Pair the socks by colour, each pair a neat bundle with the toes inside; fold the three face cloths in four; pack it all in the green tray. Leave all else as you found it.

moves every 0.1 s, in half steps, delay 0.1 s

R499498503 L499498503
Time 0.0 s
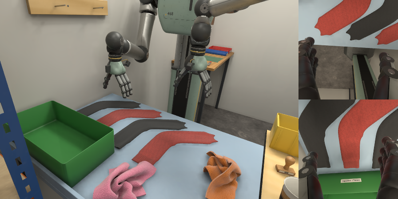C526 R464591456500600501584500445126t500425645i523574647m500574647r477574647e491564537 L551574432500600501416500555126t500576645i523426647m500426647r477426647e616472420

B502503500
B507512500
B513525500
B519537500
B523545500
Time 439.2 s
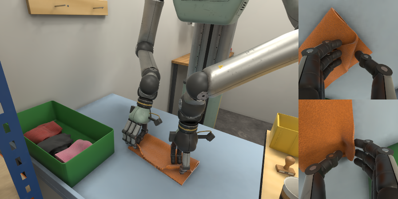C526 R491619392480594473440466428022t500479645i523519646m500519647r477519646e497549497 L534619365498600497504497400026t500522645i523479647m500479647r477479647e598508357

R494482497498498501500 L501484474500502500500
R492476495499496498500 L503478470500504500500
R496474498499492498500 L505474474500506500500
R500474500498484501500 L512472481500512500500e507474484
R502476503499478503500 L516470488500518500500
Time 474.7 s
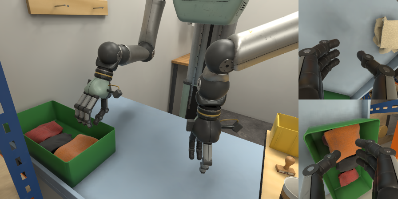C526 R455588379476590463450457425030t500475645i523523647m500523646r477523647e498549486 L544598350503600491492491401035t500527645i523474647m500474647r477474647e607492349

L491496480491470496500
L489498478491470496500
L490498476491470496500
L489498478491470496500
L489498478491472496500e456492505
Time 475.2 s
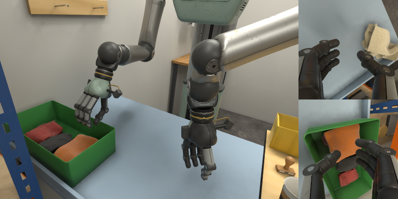C526 R455588379476590463450456425030t500475645i523523647m500523646r477523647e498549486 L541598342511598484523482404035t500527645i523474647m500474647r477474647e599494350

L491500477488472495500e449486504
L490502476485472495500e450492509
L492506475485472495500e450498513
L491506473486472496500e448496514
L491508473486470496500e448502519
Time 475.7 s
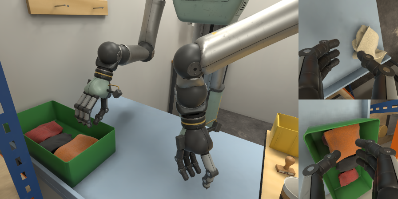C526 R455588379476590463450456425030t500475645i523523647m500523646r477523647e498549486 L539599335520595477546470416035t500527645i523474647m500474647r477474647e587492352

L494510474488470495500
L496512474488472495500
L494514474486474496500
L495512475488476495500
L499510482491482496500
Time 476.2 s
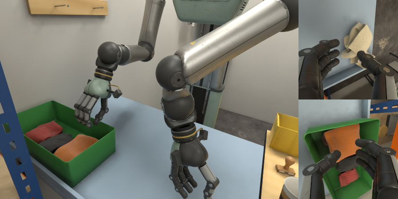C526 R455588379476590463450457425030t500475645i523523647m500523646r477523647e498549486 L537603327530591473565460435035t500527645i523474647m500474647r477474647e575495358

L499506487492486498500
hold
L501500502
hold
hold
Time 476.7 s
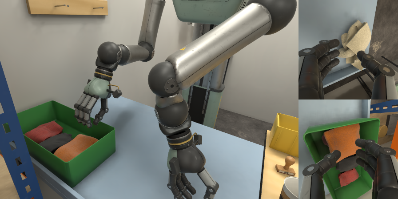C526 R455588380477590463450456425030t500475645i523523647m500523646r477523647e498549486 L536604324534590472569456443035t500527645i523474647m500474647r477474647e568498363

hold
hold
L503502501499500498500
L504506502495500496500
L505510504493500492500
L504514502491500489500
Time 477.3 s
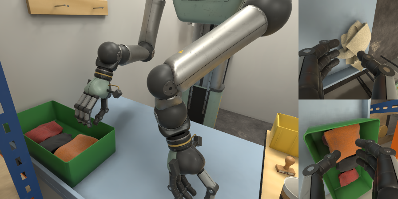C526 R455588379477590463450457425030t500475645i523523647m500523646r477523647e498549486 L536606324536588470568453443035t500527645i523474647m500474647r477474647e567499364

L507518500488498488500
L505516501488500488500
L504516500
L506516499496500498500
L508516498
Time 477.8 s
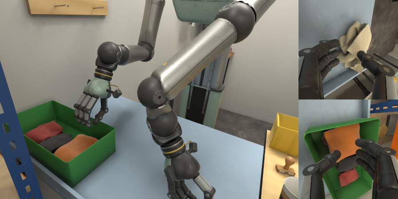C526 R455588380477590463450457425030t500475645i523523647m500523646r477523647e498549486 L537611323544583464564444447035t500527645i523474647m500474647r477474647e556505377

L511512498
L515506498e500508507
L518500494499500498500e511500484
L518498492e518498475
L521498488
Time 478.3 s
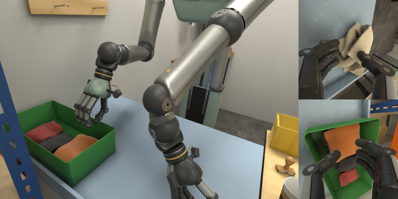C526 R455588380477590463450456425030t500475645i523523647m500523646r477523647e498549486 L539613322544582464563443448035t500527645i523474647m500474647r477474647e553509384

L519496489
R501498502 L519496493
L518496494
L516496495
L511496498
